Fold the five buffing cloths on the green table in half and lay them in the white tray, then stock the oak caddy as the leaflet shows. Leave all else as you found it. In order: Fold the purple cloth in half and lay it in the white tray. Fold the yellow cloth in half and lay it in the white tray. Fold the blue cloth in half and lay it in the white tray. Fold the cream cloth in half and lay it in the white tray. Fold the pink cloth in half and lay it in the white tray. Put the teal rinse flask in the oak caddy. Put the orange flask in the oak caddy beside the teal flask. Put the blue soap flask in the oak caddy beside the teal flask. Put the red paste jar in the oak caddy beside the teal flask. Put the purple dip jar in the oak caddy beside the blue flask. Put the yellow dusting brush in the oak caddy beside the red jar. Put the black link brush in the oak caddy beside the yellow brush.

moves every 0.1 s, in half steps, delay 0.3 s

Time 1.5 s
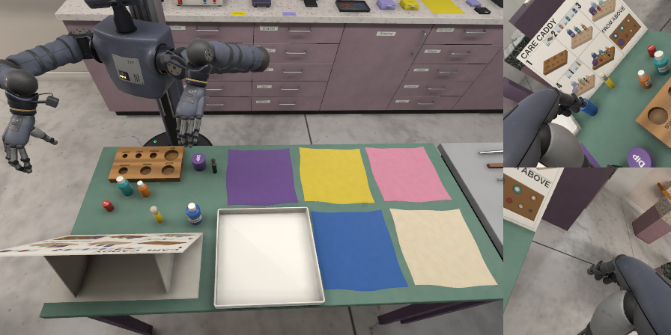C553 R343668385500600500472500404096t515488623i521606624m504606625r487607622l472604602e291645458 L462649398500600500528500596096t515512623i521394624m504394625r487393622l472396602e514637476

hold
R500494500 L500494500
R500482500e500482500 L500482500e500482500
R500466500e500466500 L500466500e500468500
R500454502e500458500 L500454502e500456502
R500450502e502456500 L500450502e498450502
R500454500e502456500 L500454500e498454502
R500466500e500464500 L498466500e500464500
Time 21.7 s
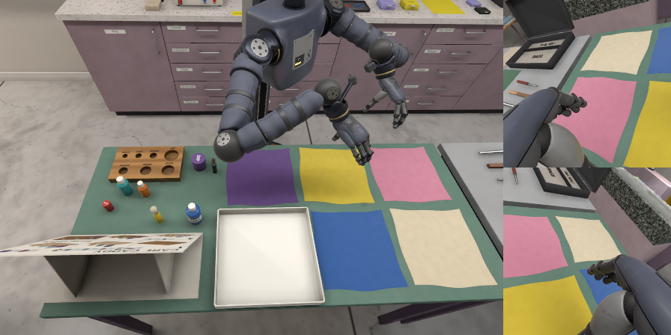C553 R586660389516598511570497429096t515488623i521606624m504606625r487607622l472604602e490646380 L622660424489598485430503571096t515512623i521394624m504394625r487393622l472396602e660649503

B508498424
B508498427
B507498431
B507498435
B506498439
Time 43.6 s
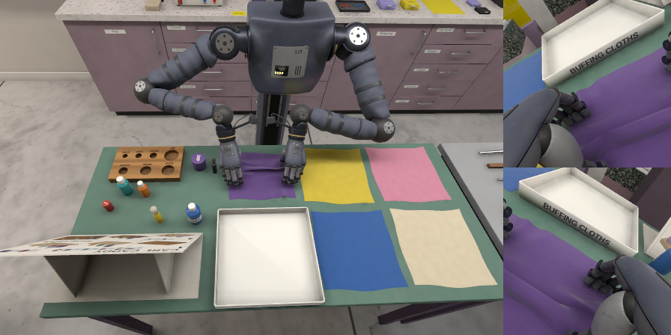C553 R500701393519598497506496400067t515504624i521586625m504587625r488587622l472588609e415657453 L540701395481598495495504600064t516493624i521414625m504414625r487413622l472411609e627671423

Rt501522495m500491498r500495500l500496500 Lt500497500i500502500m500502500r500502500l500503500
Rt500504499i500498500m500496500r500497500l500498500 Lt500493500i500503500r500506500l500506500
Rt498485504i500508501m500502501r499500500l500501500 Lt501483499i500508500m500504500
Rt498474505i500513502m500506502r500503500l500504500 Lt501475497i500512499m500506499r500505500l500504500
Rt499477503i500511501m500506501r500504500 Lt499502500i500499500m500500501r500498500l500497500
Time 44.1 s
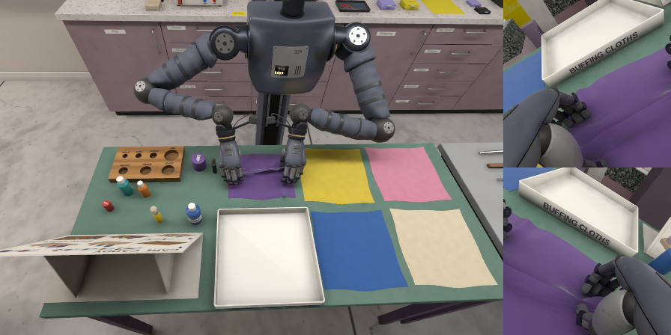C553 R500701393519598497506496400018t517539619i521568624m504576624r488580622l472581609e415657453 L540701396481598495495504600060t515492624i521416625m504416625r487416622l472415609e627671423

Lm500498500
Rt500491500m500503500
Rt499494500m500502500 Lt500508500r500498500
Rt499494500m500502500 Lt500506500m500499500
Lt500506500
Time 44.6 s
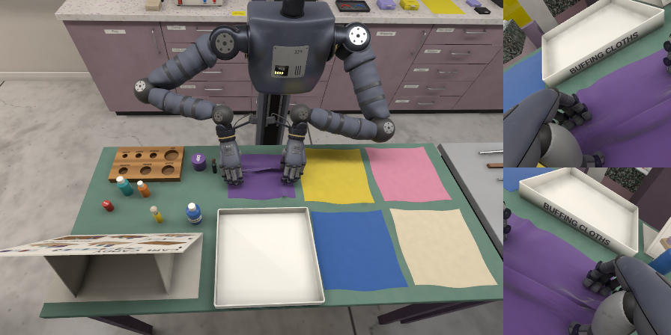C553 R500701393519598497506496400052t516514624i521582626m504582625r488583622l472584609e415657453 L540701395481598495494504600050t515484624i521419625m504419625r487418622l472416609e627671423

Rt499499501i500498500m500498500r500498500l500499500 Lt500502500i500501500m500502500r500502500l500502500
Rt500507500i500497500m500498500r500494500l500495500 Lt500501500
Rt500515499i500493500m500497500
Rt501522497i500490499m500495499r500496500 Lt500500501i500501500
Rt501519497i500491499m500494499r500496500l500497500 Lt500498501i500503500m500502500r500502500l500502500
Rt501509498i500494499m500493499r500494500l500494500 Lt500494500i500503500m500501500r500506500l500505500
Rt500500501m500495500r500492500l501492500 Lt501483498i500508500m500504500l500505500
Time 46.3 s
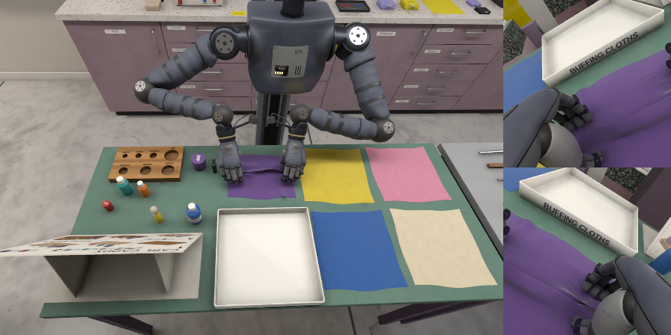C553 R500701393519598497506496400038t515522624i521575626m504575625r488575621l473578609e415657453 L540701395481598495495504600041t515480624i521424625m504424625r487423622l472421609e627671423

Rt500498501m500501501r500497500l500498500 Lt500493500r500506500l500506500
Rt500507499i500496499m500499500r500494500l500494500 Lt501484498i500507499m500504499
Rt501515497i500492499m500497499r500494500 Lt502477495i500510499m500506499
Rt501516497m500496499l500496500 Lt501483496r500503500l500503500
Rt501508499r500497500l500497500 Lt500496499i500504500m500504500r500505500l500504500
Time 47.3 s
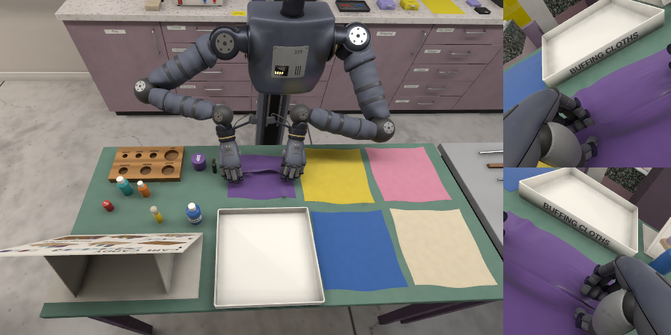C553 R500701393519598497506495400022t516532622i521567625m504572625r488571622l472570609e415657453 L540701395481598495495504600015t516463621i521435624m504431624r487431622l472431609e627671423

Rt500490501 Lt500508501i500497500m500498501r500496499l500494500
Rr500508500 Lt500512500i500492500m500493500r500490499l500489500
Rm500504500r500503500 Lr501488499
Rt500496500 Lm500493500r500494500
Lt500505500r500499500
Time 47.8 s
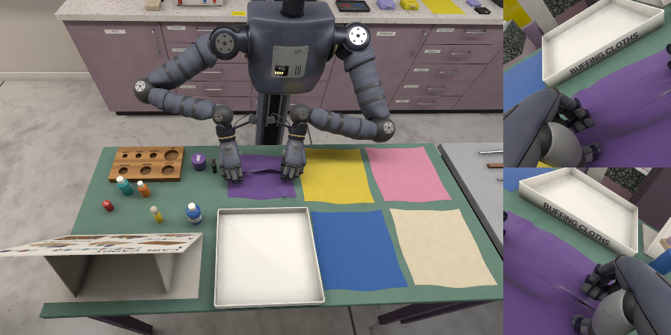C553 R500701393519598497506496400034t515523624i521572625m504572625r488573621l472575609e415657453 L540701395481598495495504600023t515470624i521433625m504433625r487434622l473433609e627671423

Rr500499500 Lm500497500l500499500
Rt499496501m499502501 Lt499503501m500498501r500501500
hold
Rt500501501i500496500m500499501r500497500l500497500
Rt500504500i500495500m500496500r500495500l500495500
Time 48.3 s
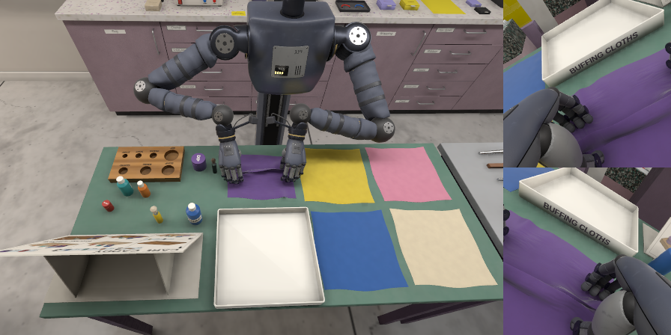C553 R500701393519598497506496400039t515520624i521574625m504575625r488575621l472577609e415657453 L540701396481598495495504600041t515481624i521426625m504425625r487424621l473423609e627671423

Rt500505500i500495500m500495500
Rt500506500i500495500m500494500r500495500l500495500 Lm499500500
Rt500505500 Lm500501500
Rm500494500
Rt500505499i500497499m500497499r500495500l500495500
Rt501518495i500490497m500493498r500495500l500495500 Lm500501500
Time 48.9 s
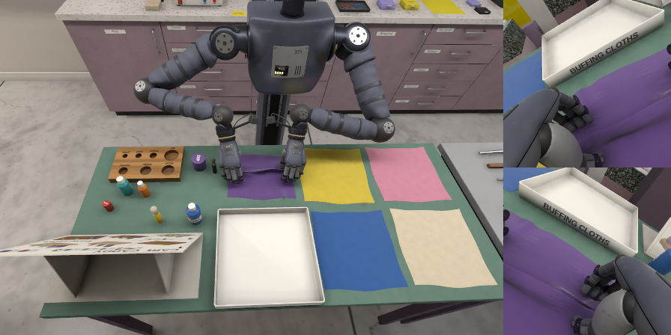C553 R500701393519598497506495400031t515524625i521568626m504573626r488569621l472572609e415657453 L540701395481598495495504600041t515481625i521426625m504424626r487425621l472423609e627671423

Rt502525491i500486496m500491497l501495500
Rt502516494i500491497m500494498r500498500
Rt500503500i500498500m500497500r500497500l500497500 Lm500501500
Rt500497502i499500501m500500501
Rt500494502i500501501m500501501r500496500l500498500 Lt499501500
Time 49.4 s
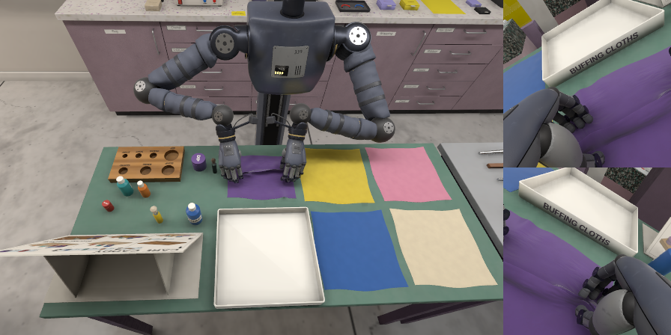C553 R500701393519598497506495400005t516542621i521557623m504566624r488563621l472565609e415657453 L540701395481598495494504600041t515481625i521426625m504425625r487425621l472423609e627671423

Rt500494502i500500501m500500501r500495500l500497500
Rt499495502
Rt499496502i500501501
Rr500496499
Rr500496499l500499500
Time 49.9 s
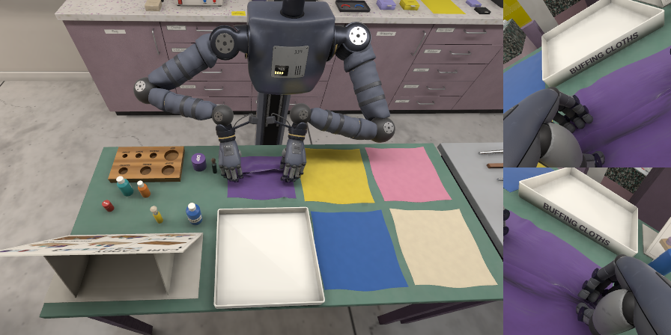C553 R500701393519598497506495400007t516539622i521558624m504564625r488562622l472561609e415657453 L540701395481598495495504600041t515481625i521426625m504425626r487425621l472423609e627671423

Rr500495499 Lm500501499
hold
Rt500499500
hold
hold
hold
Lt498501499
hold
Lm500499501
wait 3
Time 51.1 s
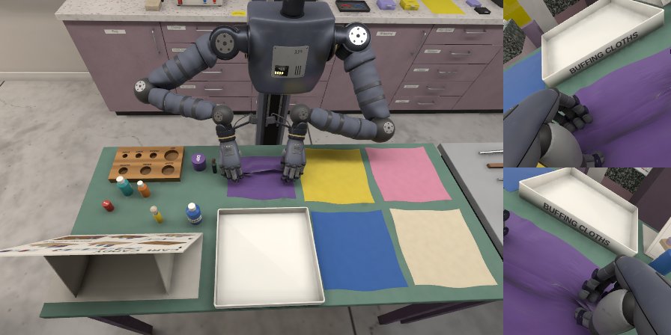C553 R500701393519598497506495400013t515534624i521559625m504564625r487558622l472559609e415657453 L540701395481598495495504600040t515481624i521426625m504426625r487425621l472423609e627671423

Lt501499501
hold
hold
Lm500499500
Lt501500500
Lt502500500m500499500
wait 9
Lt502499500
hold
hold
hold
hold
Lm500501500
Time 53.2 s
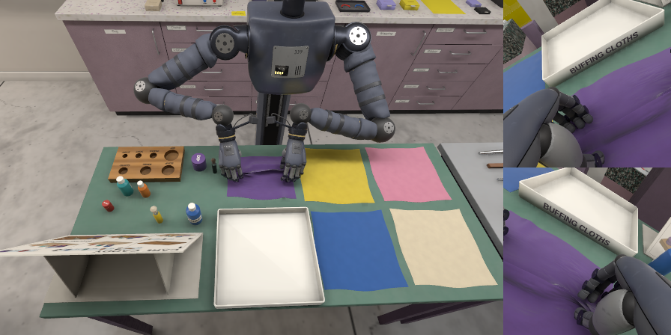C553 R500701393519598497506495400013t515534624i521559625m504564625r487558622l472559609e415657453 L540701396481598495495504600040t515481624i521426625m504425625r487425621l472423609e627671423

Rt500499500i500501500r500500499l500501500
Rt500498500i500503500r500503500l500504500
Rt500497500i500504500r500506500l500507500
hold
Rr500504500
hold
Rm500499500
hold
Rm500498501
hold
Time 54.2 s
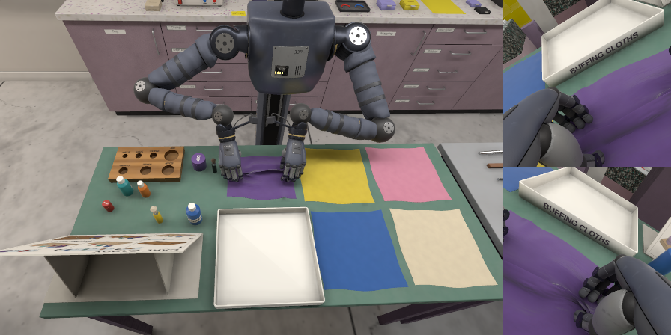C553 R500701393519598497506495400018t515531624i521563625m504564625r487564622l472566609e415657453 L540701396481598495495504600040t516481624i521426625m504426625r487425621l472423609e627671423

hold
Lt500500501
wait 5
Lt500500499
Rm501499499
Lt500501499
Lm500499500
Rm500499500
hold
hold
hold
Rm499499500
hold
Lt500500501
hold
hold
hold
Rm500499501
hold
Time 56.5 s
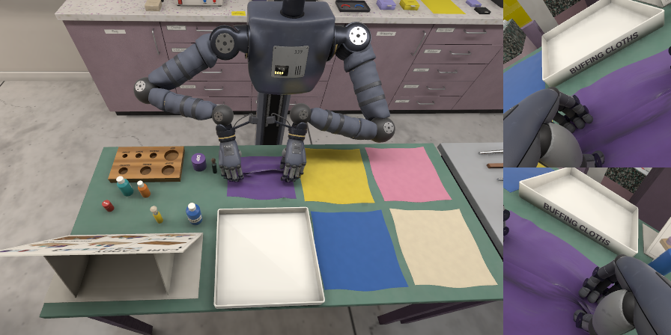C553 R500701393519598497506495400017t515531624i521563625m504563625r487564622l472566609e415657453 L540701396481598495495504600040t515481625i521426625m504425625r487425621l472423609e627671423

hold
hold
hold
Lt500501499
Rm501500500
hold
hold
hold
hold
Rm499500500
hold
Lt499500501
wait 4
Rt500502500i500497500m500497500r500497500l501497500
Rt501506499i500497499m500498500r500494500l501495500
Rt502519494i499490497m500495498l500495500
Rt503529487i499485494m501491496r500496500l500496500
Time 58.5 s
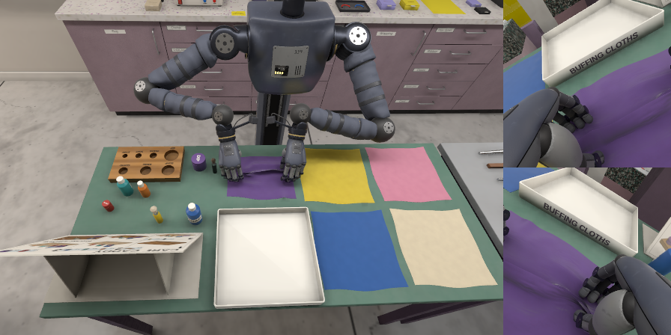C553 R500701393519598497506495400017t515531624i521563625m504563625r487564622l472566609e415657453 L540701396481598495495504600040t515480625i521426625m504425625r487425621l472423609e627671423

Rt503523490
Rt502516493i500490497m500495499r500497500l500498500
Rt502513495i500490497
Rt501510496i500491497r500496500l500498500
Rt501506498i500493498m500497500r500495500l500497500
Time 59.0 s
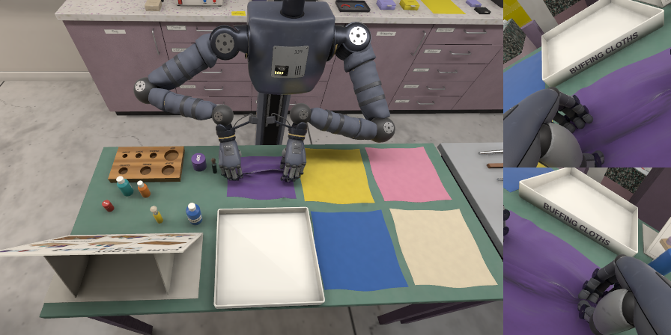C553 R500701393519598497506495400000t516544620i520558624m505558623r487559622l473559609e415657453 L540701396481598495495504600040t515481625i521426625m504425625r487425621l472423609e627671423

Rt500502500i500495499m500499500
Rt500500501i499496499r501496499 Lt500501499
Rt499498501i499497500l500499500
Rt499498501i500498500m500500501
Rt500497501i500499500r500498499l500499500
Rt500498501
Rl500499500
Rt500499500r500499500
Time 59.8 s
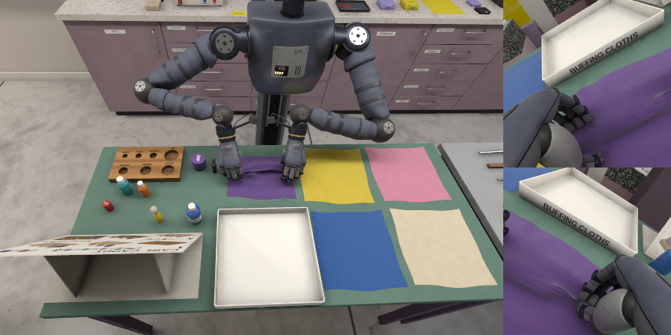C553 R500701393519598497506495400000t516541623i521556625m504556624r488556622l472555609e415657453 L540701395481598495495504600040t515481624i521426625m504426625r487425621l472423609e627671423

Rt500499500 Lt500500501
hold
Ri500501500
hold
Rt500499500
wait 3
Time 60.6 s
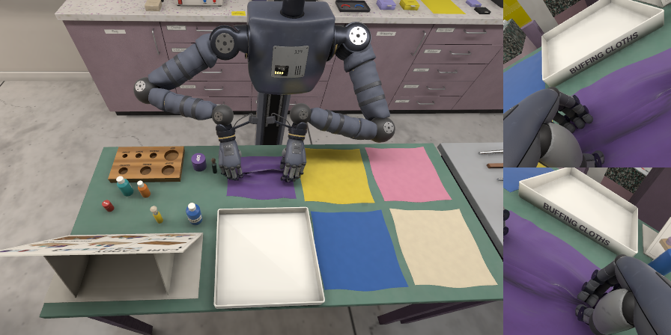C553 R500701393519598497506495400004t515537624i521556625m504557625r487556622l472554609e415657453 L540701396481598495495504600040t515481625i521426625m504425625r487425621l472423609e627671423

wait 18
Lt499501499
hold
hold
hold
hold
hold
Lt500499500
Rt500502500i500499500 Lt501499501
Rt501513496i500493498m500497499r500497499
Rt503525489i499487495m501493497r500496498
Rt505533482i499482492m501490495r501494498
Rl500499500
hold
Rt506532482i501480491r500498499
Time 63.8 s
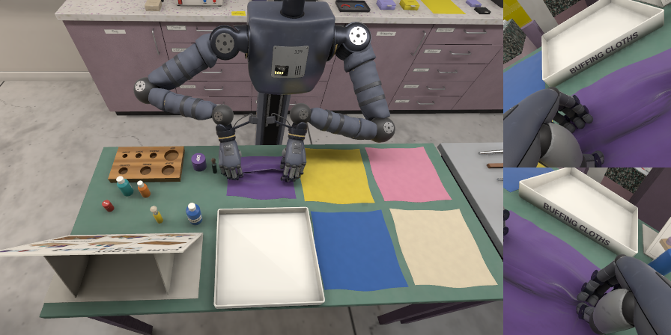C553 R500701393519598497506496400000t515541623i521555625m504555624r487554621l472554609e415657453 L540701396481598495495504600040t515481624i521426625m504425625r487425621l472423609e627671423

Rm500491496l501499500
hold
hold
Rt505530483m501490496l500499500 Lt500501500
hold
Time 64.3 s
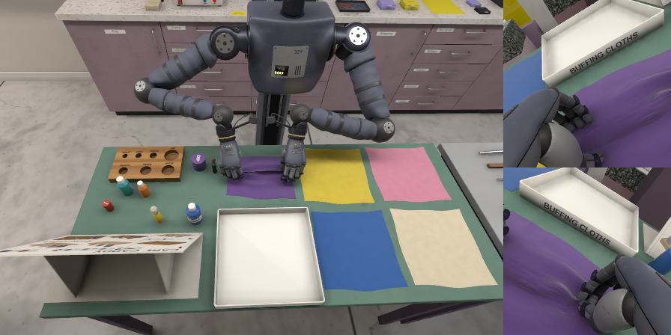C553 R500701393519598497506496400000t515544622i523555625m504555624r488549620l472553609e415657453 L540701396481598495495504600040t515480624i521426625m504425625r487425621l472423609e627671423

hold
hold
hold
hold
hold
hold
Lt501500500
hold
hold
hold
hold
hold
Lt501501500
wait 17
Lt500500501
hold
hold
hold
hold
hold
hold
Lt501501499
hold
hold
hold
hold
R500500498 L500498500
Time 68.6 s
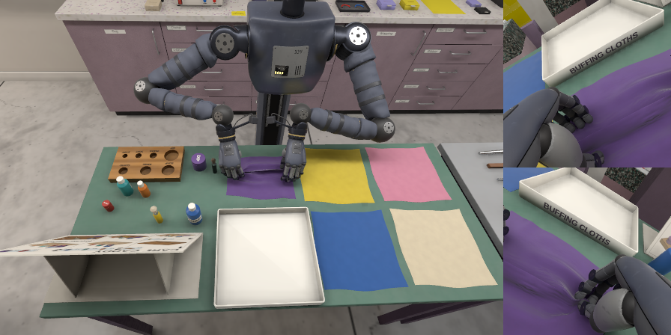C553 R500701393519598497506496400000t515545622i525554625m504555624r488549619l472552609e415657453 L540701396481598495495504600040t515481624i521426625m504425625r487425621l472423609e627671423

R500496498 L500496500
R500490498 L498490498
R500486498 L498486498t499500500
R500482498m500489495 L500482500
R500480500 L500480500
R500478500 L500480498
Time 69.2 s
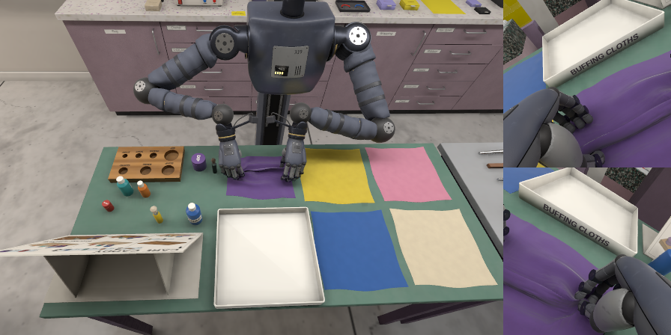C553 R500700393519598497506496400000t515545622i525554625m504555625r488549619l472552609e415657453 L540700395481598495494504600041t516481624i521426625m504425625r487425621l472423609e627671423

R500480498t505530483i495481491 L500480498
R500482498502500500500 L500482498
R500484498i496480491 L500484498
R500488498 L500488500
R500492500i500478490l500499500 L500492500
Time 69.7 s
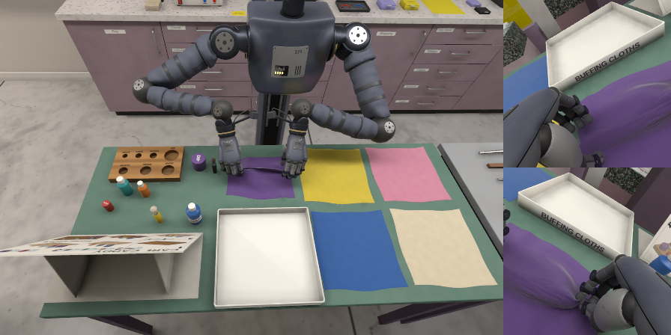C553 R500695393519598497506496400000t513546622i521555625m503555625r488549619l472552609e414655451 L540694395481598495495504600041t515481624i521426625m504425625r487425621l472423609e626669421

hold
hold
hold
hold
hold
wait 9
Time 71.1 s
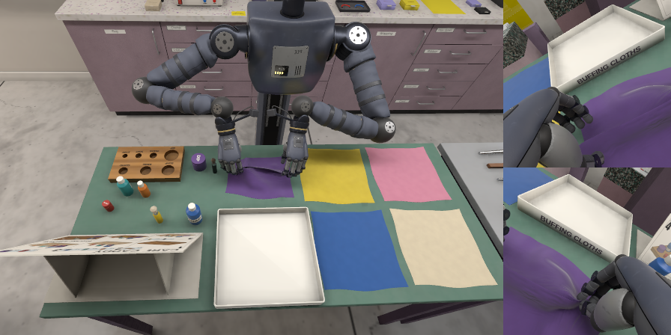C553 R500692393519598498506497400000t513545622i521556626m503555625r488549619l472551609e414654450 L540692395481598495495504600041t515481624i521426625m504425625r487425621l472423609e626669420

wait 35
Lt500506500i500494500m500494500r500494500l500494500
L498502500t500505500i500495500m500495500r500495500l500495500
L498504502t500508500i500492500m500493500r500492500l500492500
L498504502t500503500i500497500m500497500r500497500l500497500
L500506502t500504500i500496500m500496500r500496500l500496500
L500508500498500500500
L500508500
L500508502i500499500
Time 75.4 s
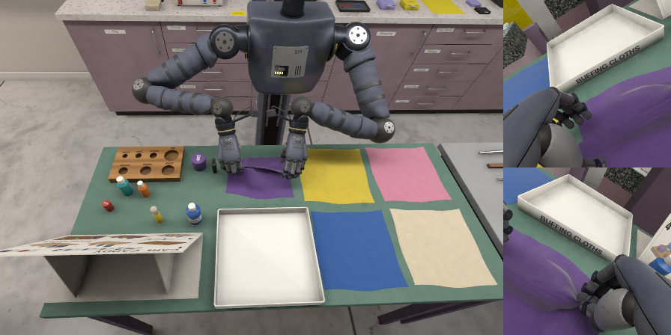C553 R500692393519598498506497400000t513545622i521556626m503555625r488549619l472551609e414654450 L539693395481598495495504600055t515488624i521418625m504418625r487417621l472415610e625669420

L500510502498500500500
L500512500
L500514500e506500501
L500514500498500502500
L500514500
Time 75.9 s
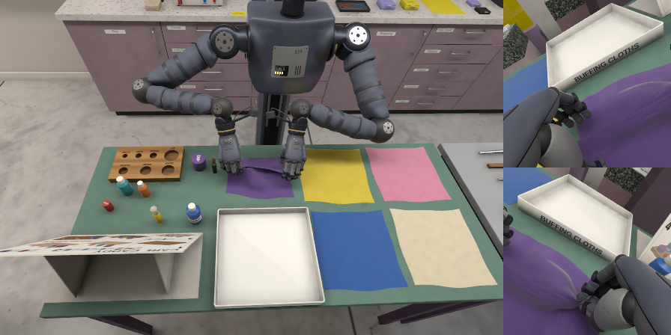C553 R500692393519598498506497400000t513545622i521556626m503555625r488549619l472551609e414654450 L539695395482598493495506600059t515490624i521416625m504416625r487415621l472413610e626670421

L502518500
L500514500
L500510500498500500500
hold
hold
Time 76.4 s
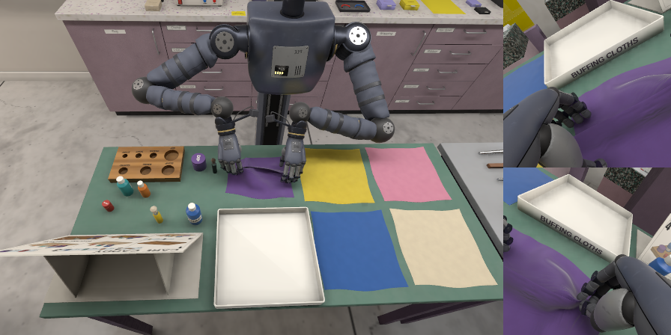C553 R500692393519598498506497400000t513545622i521556626m503555625r488549619l472551609e414654450 L539700395481598492495507600059t515490624i521416625m504416625r487415621l472413610e627671423

hold
L500502500t500494500i500505500m500505500r500505500l500504500
hold
Li500505500m500505500r500505500
Lt500495500i500505500m500505500r500505500l500503499
Li500505500m500505500r500505500l500503500
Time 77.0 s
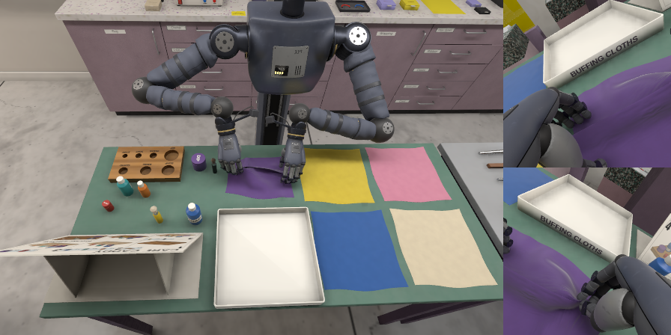C553 R500692393519598498506497400000t513545622i521556626m503555625r488549619l472551609e414654450 L539701395481598491495508600056t515490624i521419625m504418625r487418621l472416610e627672423

Lt500495500i500505500m500505500r500505500l500504500
Lt500495500i500505500m500505500r500505500l500505500
Lt500495500i500504500m500505500r500505500
Lt500495500i500504500m500505500r500505500l500504500
Lt500495500i500504500m500505500r500505500l500505500
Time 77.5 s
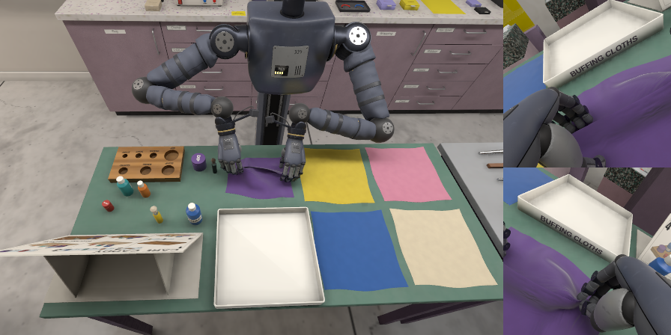C553 R500692393519598498506497400000t513545622i521556626m503555625r488549619l472551609e414654450 L539701395481598492495507600045t515486624i521426625m504426625r487425621l472421609e627672423

Lt500495500i500504500m500505500r500505500l500505500
Lt500494500i500504500m500505500r500505500l500505500
Lt500494500i500504500m500505500r500505500l500505500
Lt500493500i500504500m500505500r500505500l500505500
Lt500493500i500504500m500505500r500505500l500505500
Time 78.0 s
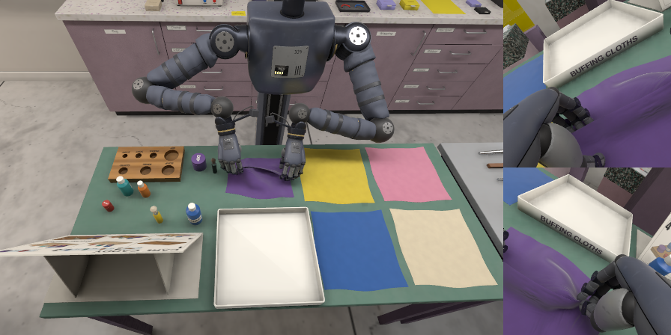C553 R500692393519598498506497400000t513545622i521556626m503555625r488549619l472551609e414654450 L539701395481598492495507600035t515483625i521433625m504434625r487433621l472429609e627672423

Lt500492500i500504500m500505500r500505500l500505500
Lt500492499i500505500m500505500r500505500l500506500
Lt500491499i500505500m500505500r500505500l501506500
Lt500492499i500505500m500505500r500505500l501506500
Li500505500m500505500r500505500l500506500
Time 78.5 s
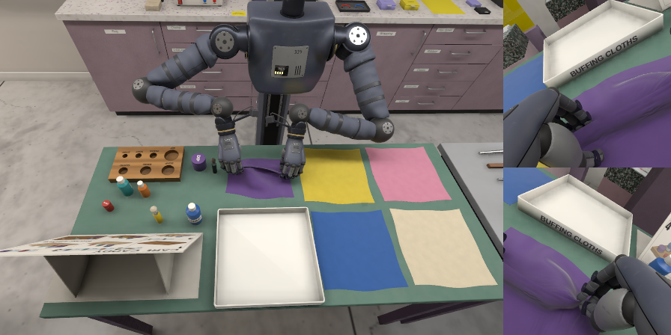C553 R500692393519598498506497400000t513545622i521556626m503555625r488549619l472551609e414654450 L539701395481598492495507600023t515478625i521438625m504441625r487440622l472436609e627672423

L500500502t500495500i500505500m500506500r500505500l500505500
Lt500496500i500505500m500506499r500505500l500505500
Lt500496500i500505499m500506499r500505500l500506500
Lt500495500i500506499
Lt500494500
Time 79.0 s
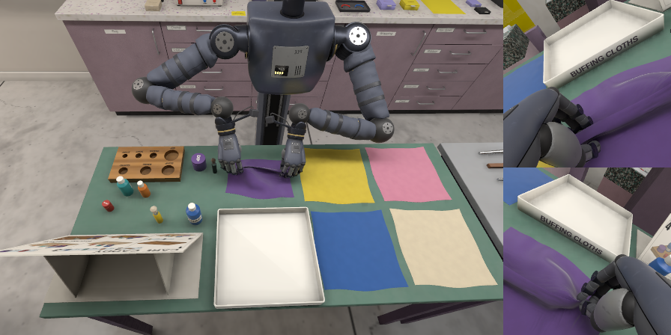C553 R500692393519598498506497400000t513545622i521556626m503555625r488549619l472551609e414654450 L539701395481598491495508600004t515467624i521446626m504449626r487449622l472446609e627672423

Lt500493500
Lt500490497i500505498m500504498
Lt502474490i498514494m501508496
Lt504462481i497521490m501512494
Lt505459478i498523489m502513493
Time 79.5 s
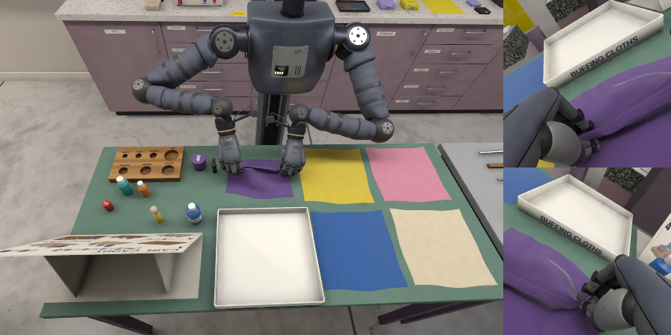C553 R500692393519598498506497400000t513545622i521556626m503555625r488549619l472551609e414654450 L539701395481598491495508600000t516465626i521450626m504451626r487453622l472451609e627672423

hold
hold
hold
Lt503465483i498518491m502507496
Lt501473489i498514494m502504498
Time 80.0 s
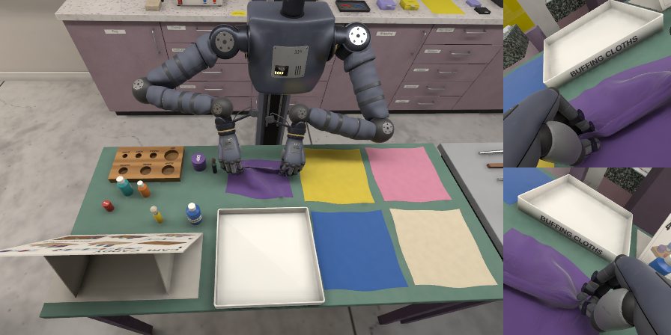C553 R500692393519598498506497400000t513545622i521556626m503555625r488549619l472551609e414654450 L539701395481598491495508600000t516464625i521451625m503455625r487453622l472451609e627672423

Lt501478492i499511495m502503498
hold
hold
hold
Li497512495
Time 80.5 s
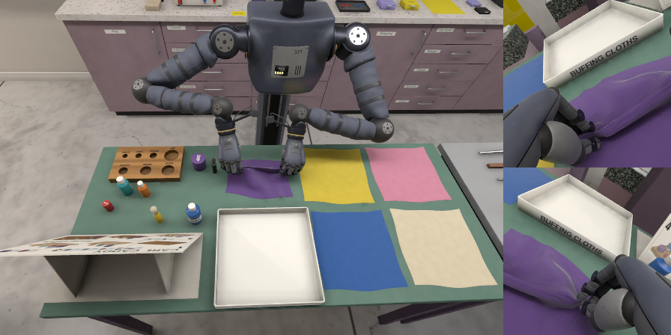C553 R500692393519598498506497400000t513545622i521556626m503555625r488549619l472551609e414654450 L539701395481598491495508600000t517464625i522451625m505454625r487453622l472451609e627672423

L500496498
L500492498502500500500
R500498498 L500484498
R500494498 L500476498502500500500
R500490498 L501470496502500500500
R498488498 L501468496504502501500
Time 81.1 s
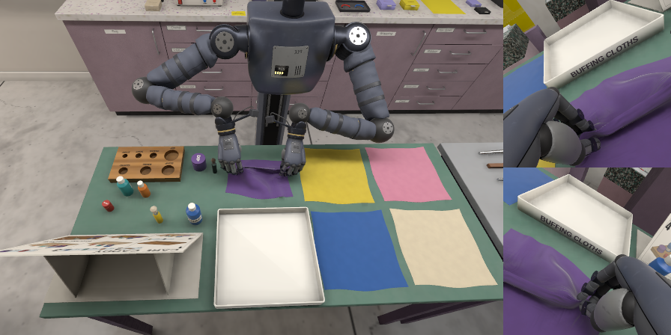C553 R500692393519598498506497400000t513545622i521556626m503555625r488549619l472551609e414654450 L539700395481598492495507600000t516464625i520450626m505454625r487453622l472451609e627671423

R499488496 L499466494e496478483
R499486494 L499466494502500498500
R499482494500502500500 L501466494
R499480496 L501466494
R501476494 L500466492
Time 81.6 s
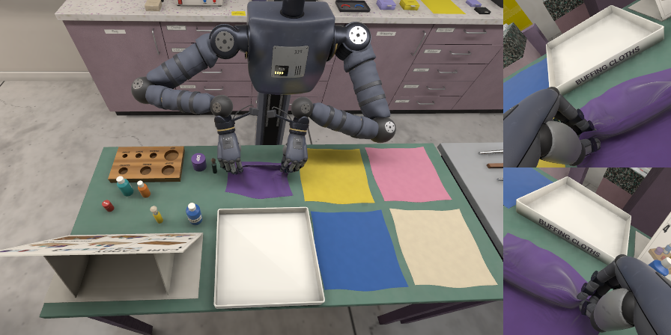C553 R499690392519598498506497400000t513545622i521556626m503555625r488549619l472551609e414654449 L539692394481598495495505600000t516464625i520450626m505454625r487453622l472451609e626668420

R500474492 L500466492
R500470492 L500466490
R500466490 L500468490
R500464490 L500468490
R501464488 L501468488
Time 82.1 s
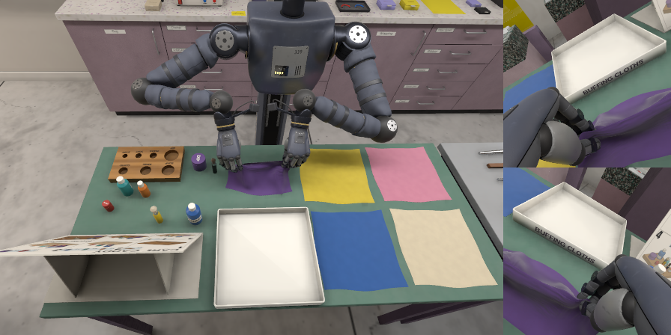C553 R499684390519598498505497400000t513545622i521556626m503555625r488549619l472551609e415653447 L540683392481598495495504600000t516464625i520450626m505454625r487453622l472451609e624664416

R501464488 L501468488
R501468486 L499470485
R500470484498500500500 L500472484498502502500e500478490
R500472484 L500474484
R500474482496500499500 L500472482496500499500
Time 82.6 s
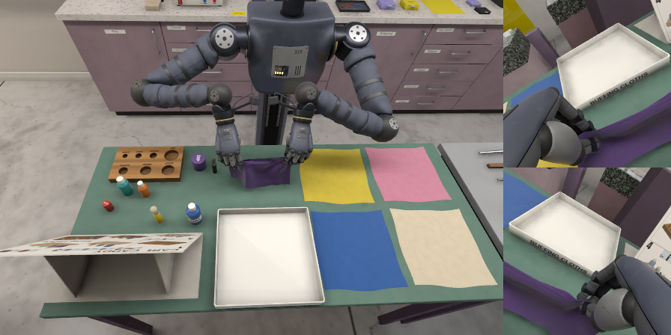C553 R499674387519598498505497400000t513545622i521556626m503555625r488549619l472551609e416651442 L540674389481598495495504600000t516464625i520450626m505454625r487453622l472451609e622660413

R500474480494502499500 L500474480494500499500
R498478481492502498500 L500478480492500500500
R500482484492500500500 L500482482494500501500
R501486488 L501486488496500501500
R500492492498500500500 L499492494
